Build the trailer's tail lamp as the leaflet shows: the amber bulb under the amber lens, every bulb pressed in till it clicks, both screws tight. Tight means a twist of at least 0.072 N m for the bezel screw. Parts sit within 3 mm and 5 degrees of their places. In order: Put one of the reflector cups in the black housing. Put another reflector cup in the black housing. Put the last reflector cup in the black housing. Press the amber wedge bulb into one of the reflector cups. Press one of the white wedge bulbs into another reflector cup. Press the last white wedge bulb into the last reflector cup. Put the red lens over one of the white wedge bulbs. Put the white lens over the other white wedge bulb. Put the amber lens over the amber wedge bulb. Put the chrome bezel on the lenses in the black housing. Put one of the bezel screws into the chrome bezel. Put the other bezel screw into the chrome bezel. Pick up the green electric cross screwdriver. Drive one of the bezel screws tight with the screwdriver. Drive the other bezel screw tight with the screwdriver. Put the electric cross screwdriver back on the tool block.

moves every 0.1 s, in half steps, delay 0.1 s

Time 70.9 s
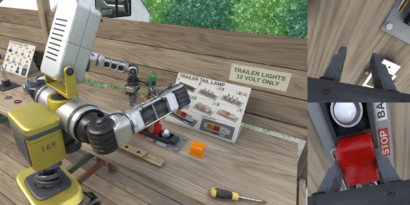C526 R506664500500600500448499415050e524585435 L474652549500600500468500405040e405580537

hold
R500500500500500500517
hold
hold
hold
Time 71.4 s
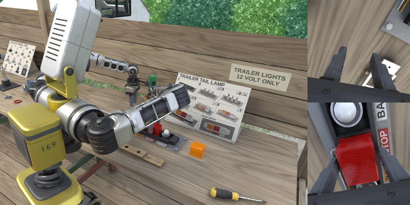C526 R506664500499600500448499415067e524585435 L474652549500600500468500405040e405580537

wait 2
R500480500
R497458499500502500500
R489442493500508500500
R477444486498514501500
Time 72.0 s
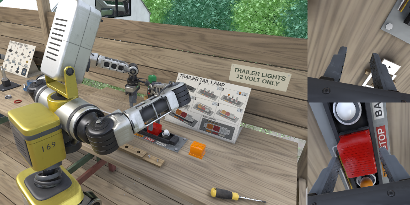C526 R505657500499600500446500416067e524581433 L474652549500600500468500405040e405580537

R461464475498524501500
R448488469500532500510
R442502463500536500500
R442504463500536500500
